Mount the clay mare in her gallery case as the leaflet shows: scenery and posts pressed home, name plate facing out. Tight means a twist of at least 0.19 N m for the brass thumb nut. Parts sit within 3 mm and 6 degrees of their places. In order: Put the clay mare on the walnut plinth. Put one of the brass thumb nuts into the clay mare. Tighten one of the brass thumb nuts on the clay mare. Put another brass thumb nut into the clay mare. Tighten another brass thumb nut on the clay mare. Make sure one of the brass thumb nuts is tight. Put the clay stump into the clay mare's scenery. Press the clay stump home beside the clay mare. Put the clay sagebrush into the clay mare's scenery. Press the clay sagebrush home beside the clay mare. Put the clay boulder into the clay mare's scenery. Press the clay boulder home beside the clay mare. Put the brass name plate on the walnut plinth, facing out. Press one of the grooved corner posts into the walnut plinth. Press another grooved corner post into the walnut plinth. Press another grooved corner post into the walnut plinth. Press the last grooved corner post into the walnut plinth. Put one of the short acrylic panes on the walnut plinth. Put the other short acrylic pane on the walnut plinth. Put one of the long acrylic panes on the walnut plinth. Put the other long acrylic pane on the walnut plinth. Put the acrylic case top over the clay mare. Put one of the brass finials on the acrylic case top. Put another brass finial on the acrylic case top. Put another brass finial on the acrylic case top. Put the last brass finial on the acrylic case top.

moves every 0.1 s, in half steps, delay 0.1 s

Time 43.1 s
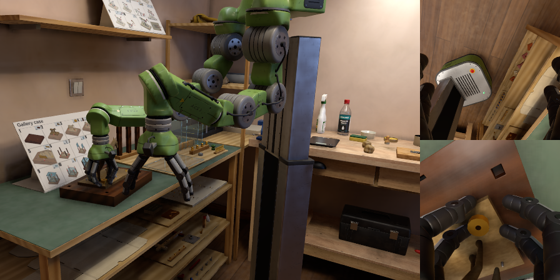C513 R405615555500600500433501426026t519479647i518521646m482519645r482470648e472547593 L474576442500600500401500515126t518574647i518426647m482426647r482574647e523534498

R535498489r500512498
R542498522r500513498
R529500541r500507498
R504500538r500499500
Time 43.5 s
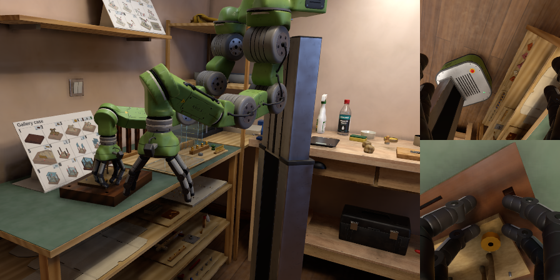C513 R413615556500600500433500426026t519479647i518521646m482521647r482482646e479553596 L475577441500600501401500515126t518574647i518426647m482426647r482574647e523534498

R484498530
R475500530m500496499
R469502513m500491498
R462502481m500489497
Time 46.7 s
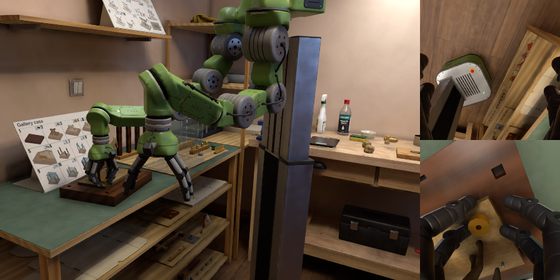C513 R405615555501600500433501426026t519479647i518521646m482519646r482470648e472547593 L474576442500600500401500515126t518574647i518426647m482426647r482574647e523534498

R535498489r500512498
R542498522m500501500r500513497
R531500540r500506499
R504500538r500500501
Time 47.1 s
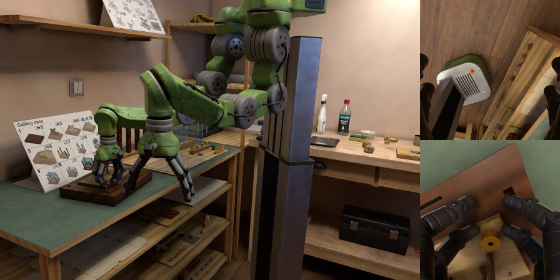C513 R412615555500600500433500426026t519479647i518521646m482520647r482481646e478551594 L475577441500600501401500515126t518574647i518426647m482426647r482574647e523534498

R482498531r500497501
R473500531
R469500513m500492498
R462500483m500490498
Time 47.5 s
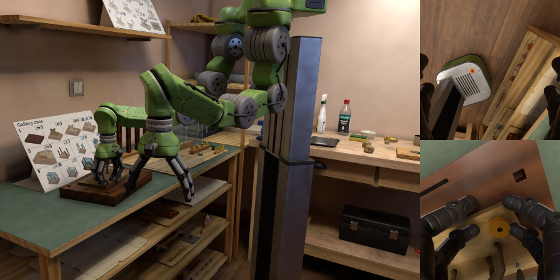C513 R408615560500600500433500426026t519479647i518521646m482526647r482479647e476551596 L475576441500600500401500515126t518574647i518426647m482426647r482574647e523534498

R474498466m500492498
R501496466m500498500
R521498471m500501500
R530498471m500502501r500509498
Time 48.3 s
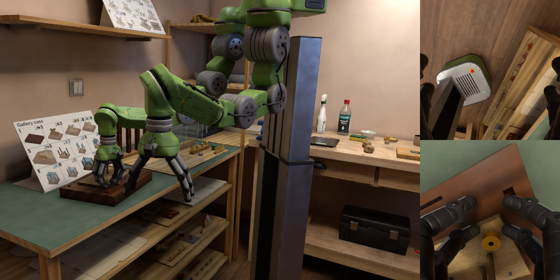C513 R413615556500600500433500426026t519479647i518521646m482521647r482482646e479553596 L475577441500600501401500515126t518574647i518426647m482426647r482574647e523534498

R484498530
R475500530m500496499
R479502515m500491498
R489502487m500489497
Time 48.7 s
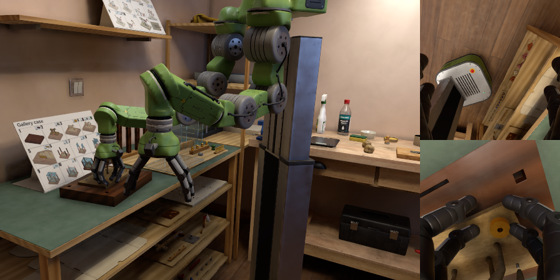C513 R409615560500600499433500425026t519479647i518521646m482529648r482480646e478552597 L475576441500600500401500515126t518574647i518426647m482426647r482574647e523534498

R497498477m500489497
Rm500493498
Rm500499500
Rm500502501
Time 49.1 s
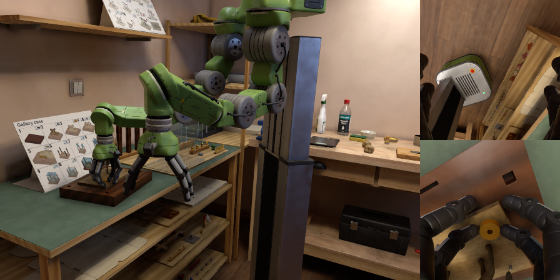C513 R408615556500600500433500426026t519479647i518521646m482518646r482479646e475550595 L475576441500600500401500515126t518574647i518426647m482426647r482574647e523534498

hold
Rm500502501
R499498503500502500500
R490498503m500501500
R476498501
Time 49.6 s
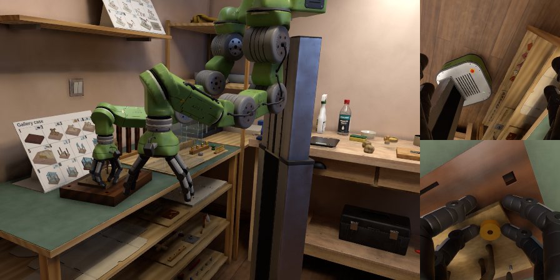C513 R408615556500600500433500426026t519479647i518521646m482520647r482479646e475550595 L475576441500600500401500515126t518574647i518426647m482426647r482574647e523534498

R480498492
R501498484
R521498479r500506499
R528498475r500509499
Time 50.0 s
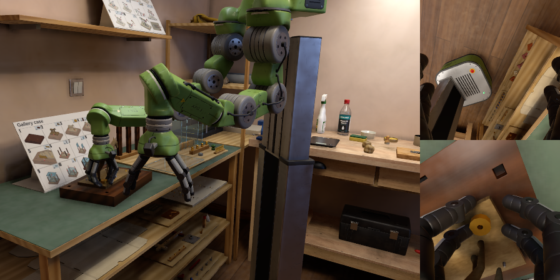C513 R405615555500600500432501427026t519479647i518521646m482521647r482472648e472547593 L475576441500600500401500515126t518574647i518426647m482426647r482574647e523534498

R533498490r500511498
R539498516r500512498
R529500535r500507498
R502500535r500499500
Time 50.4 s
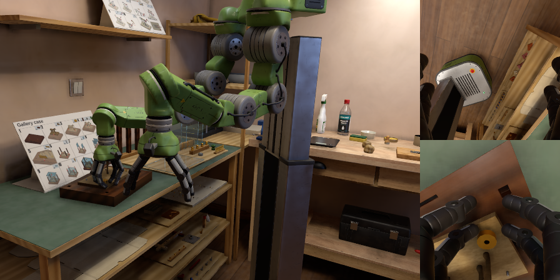C513 R411615554500600500432500426026t519479647i518521646m482521647r482481646e478551594 L475576441500600501401500515126t518574647i518426647m482426647r482574647e523534498

R481498529
R475500530r500496501
R471500514m500493499
R466500486m500490498
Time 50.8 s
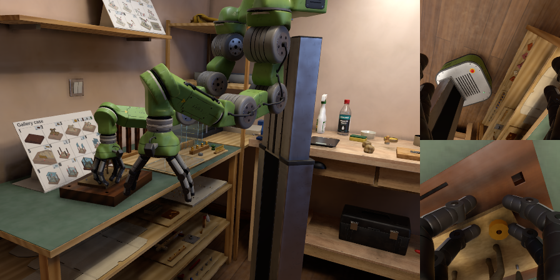C513 R409615559500600500433500426026t519479647i518521646m482528648r482480646e477552596 L475576441500600500401500515126t518574647i518426647m482426647r482574647e523534498

R478498469
R503496470m500498500
R522498473m500501500
R529498472r500507498
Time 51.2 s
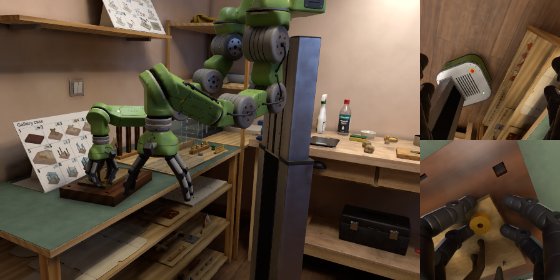C513 R405615556500600500432501426026t519479647i518521646m482519646r482473648e472547593 L474576441500600500401500515126t518574647i518426647m482426647r482574647e523534498

R533498490r500510498
R538498519m500501500r500511498
R527500536r500504499
R502500535r500499500
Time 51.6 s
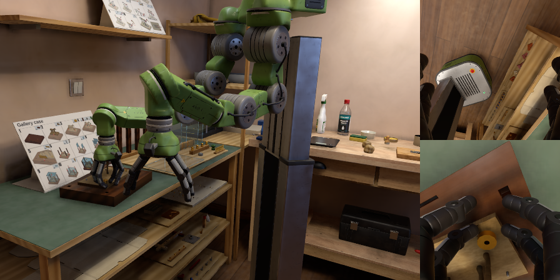C513 R411615554500600500432500426026t519479647i518521646m482520646r482480646e478551594 L475576441500600501401500515126t518574647i518426647m482426647r482574647e523534498

R481498529
R475500530
R471502514m500493499
R466500486m500491498
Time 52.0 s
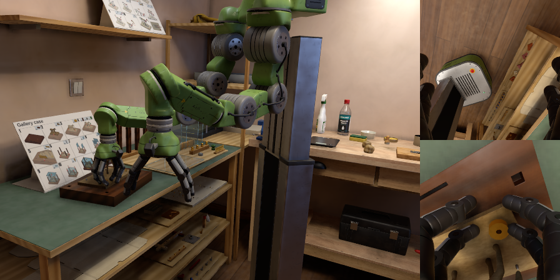C513 R408615560500600500433500426026t519479647i518521646m482527648r482479646e476551596 L475576441500600500401500515126t518574647i518426647m482426647r482574647e523534498

R478496469m500493498
R503496470m500499500
R523498475
R530498474r500507499
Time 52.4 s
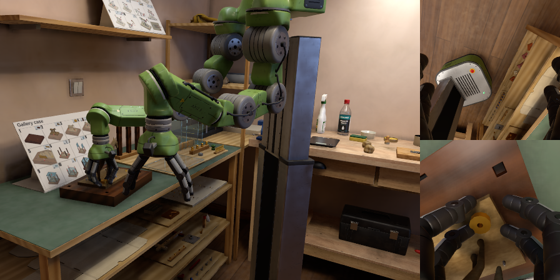C513 R405615555501600500432501426026t519479647i518521646m482520646r482472648e473548593 L474576442500600500401500515126t518574647i518426647m482426647r482574647e523534498

R533498490m500501500r500510498
R538498517r500511498
R527500536r500504499
R502500535r500499500
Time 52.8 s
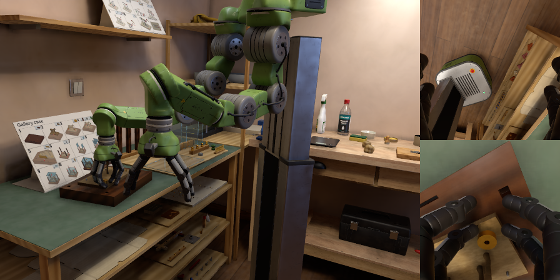C513 R411615554500600500432500426026t519479647i518521646m482521647r482480646e478551594 L475576441500600501401500515126t518574647i518426647m482426647r482574647e523534498

R482500531
R475500530
R471500514m500493499
R466500486m500490498
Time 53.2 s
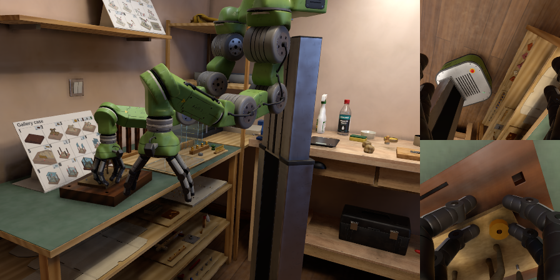C513 R409615559500600500433500426026t519479647i518521646m482528648r482479646e477552597 L475576441500600500401500515126t518574647i518426647m482426647r482574647e523534498

R478498469
R503498470m500498500
R522498473m500501500r500502500
R529498472r500507499
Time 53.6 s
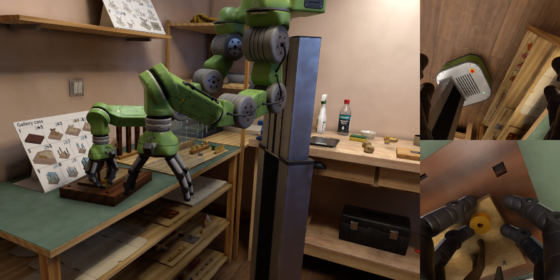C513 R405615556500600500432501426026t519479647i518521646m482519646r482473647e472547593 L474576442500600500401500515126t518574647i518426647m482426647r482574647e523534498

R533498490r500510499
R538498519r500511498
R527500536r500504499
R502500535r500499500
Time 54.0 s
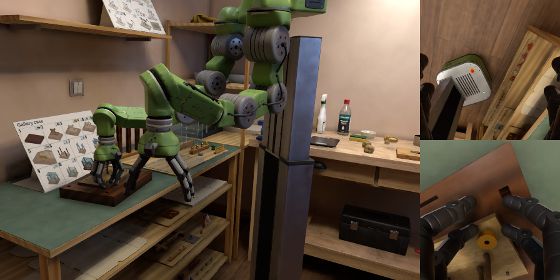C513 R411615554500600500432500426026t519479647i518521646m482520646r482480647e478551594 L475576441500600501401500515126t518574647i518426647m482426647r482574647e523534498

R481498529
R475500530
R471500514m500493499
R466500486m500491499
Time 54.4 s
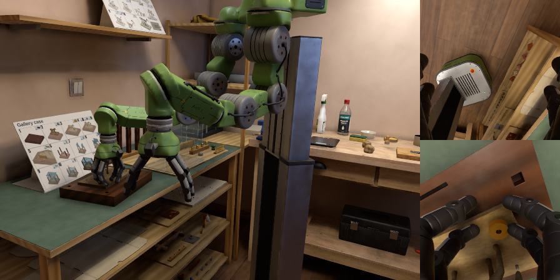C513 R409615559500600500433500426026t519479647i518521646m482528648r482479647e477552596 L475576441500600500401500515126t518574647i518426647m482426647r482574647e523534498

R476498470m500493499
R503498470m500499500
R523498475
R530498474r500507499
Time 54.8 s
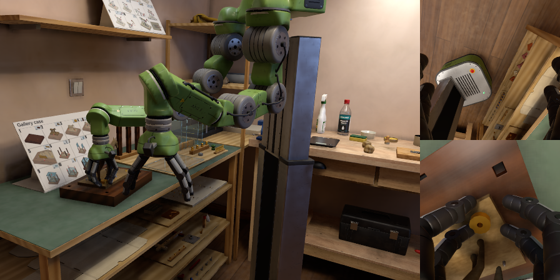C513 R405615555501600500432501426026t519479647i518521646m482519647r482472648e473548593 L474576442500600500401500515126t518574647i518426647m482426647r482574647e523534498

R533498490r500510498
R538498517m500501500r500511498
R527500536r500504499
R502500535r500499500
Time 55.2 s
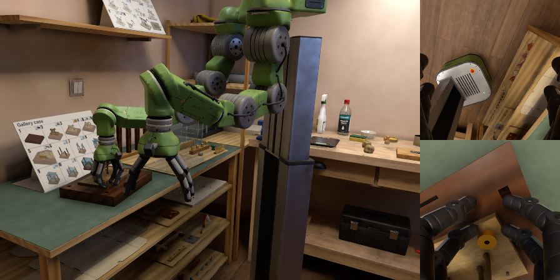C513 R411615554500600500432500426026t519479647i518521646m482520647r482480646e478551594 L475576441500600501401500515126t518574647i518426647m482426647r482574647e523534498

R482498531
R475500530
R470502512m500493498
R466500486m500490498
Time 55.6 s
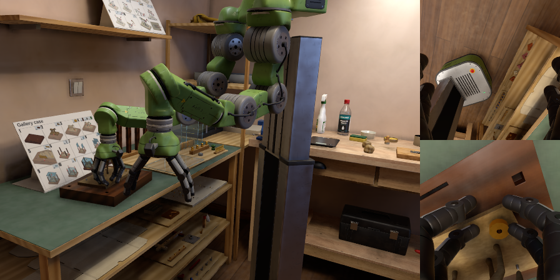C513 R409615560500600500433500426026t519479647i518521646m482528648r482479646e476551596 L475576441500600500401500515126t518574647i518426647m482426647r482574647e523534498

R478496469
R503496470m500498500
R522498473m500501500
R530498474r500507499
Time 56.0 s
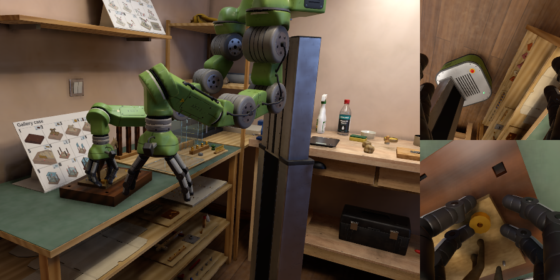C513 R405615555500600500432501426026t519479647i518521646m482519646r482473648e472547593 L474576441500600500401500515126t518574647i518426647m482426647r482574647e523534498

R533498490r500510498
R538498519r500511498
R527500536r500504499
R500500536r500499500
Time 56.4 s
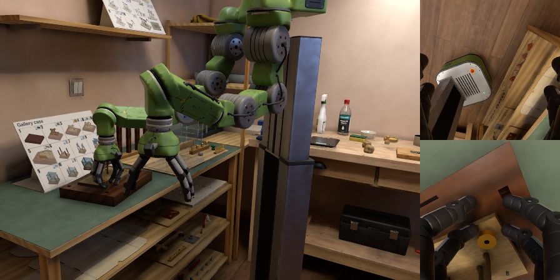C513 R412615555500600500432500426026t519479647i518521646m482521646r482481646e479553595 L475577441500600501401500515126t518574647i518426647m482426647r482574647e523534498

R482500531
R475500530
R480502514m500493499
R492500488m500491498
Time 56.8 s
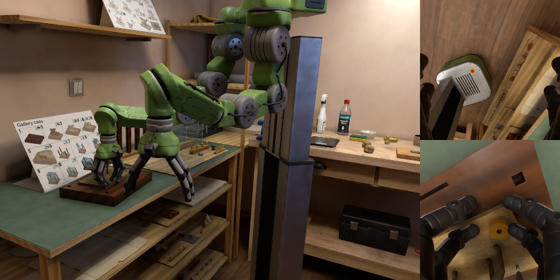C513 R409615559500600500433500426026t519479647i518521646m482528648r482479646e477552596 L475576441500600500401500515126t518574647i518426647m482426647r482574647e523534498

R501498479m500491498
R503498487
R503498496m500499500
Rm500501501
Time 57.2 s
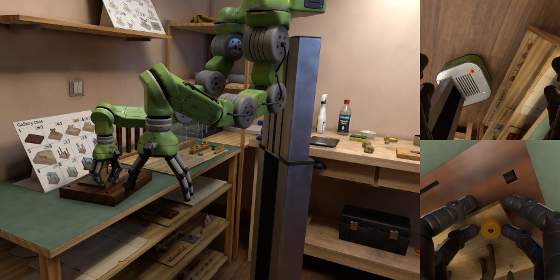C513 R408615557500600500432500426026t519479647i518521646m482519646r482479646e475550595 L475576441500600500401500515126t518574647i518426647m482426647r482574647e523534498

Rm500502501
hold
R497498504
R483498502
